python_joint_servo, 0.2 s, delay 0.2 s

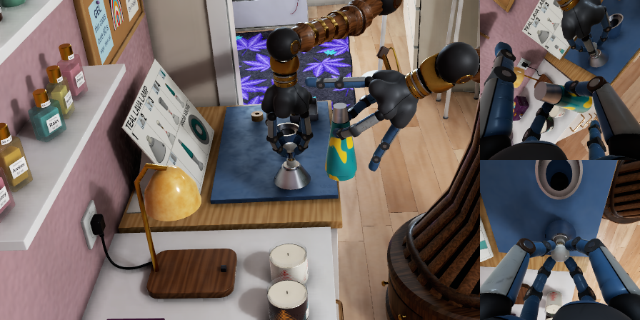R joints -24 28 -14 69 6 -96 -89, 637 117 127, 1 0 -100, -60 80 0, 34, tips 0 -26 181, 27 0 181, 0 28 181, -27 0 181. L joints -12 -20 39 125 53 -70 42, 552 336 287, 73 -38 -57, -46 -89 0, 37, tips 0 26 178, 123 0 175, 0 -30 178, -123 0 175. Torso joints 588. Base. Camera 887 1554 993, -7 -85 -53, -98 14 -10
right.servo_j([-0.416, 0.485, -0.252, 1.207, 0.113, -1.669, -1.558])
right.gripper.move(0.034)
right.move_thumb(0.000, -0.026, 0.181)
right.move_index(0.027, 0.000, 0.181)
right.move_middle(0.000, 0.028, 0.181)
right.move_ring(-0.027, 0.000, 0.181)
left.servo_j([-0.218, -0.350, 0.674, 2.186, 0.930, -1.215, 0.732])
left.gripper.move(0.037)
left.move_thumb(0.000, 0.026, 0.178)
left.move_index(0.123, 0.000, 0.175)
left.move_middle(0.000, -0.030, 0.178)
left.move_ring(-0.123, 0.000, 0.175)
torso.move(0.588)
base.move(0.000, 0.000, 0.000)

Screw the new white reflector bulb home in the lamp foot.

right.servo_j([-0.419, 0.486, -0.253, 1.191, 0.114, -1.656, -1.556])
right.gripper.move(0.018)
right.move_thumb(0.000, -0.009, 0.169)
right.move_index(0.004, 0.000, 0.165)
right.move_middle(0.000, 0.005, 0.166)
right.move_ring(-0.003, 0.000, 0.165)
left.servo_j([-0.218, -0.350, 0.676, 2.188, 0.932, -1.216, 0.732])
left.gripper.move(0.022)
left.move_thumb(-0.001, 0.003, 0.165)
left.move_index(0.129, 0.000, 0.170)
left.move_middle(0.002, 0.004, 0.157)
left.move_ring(-0.129, 0.000, 0.170)
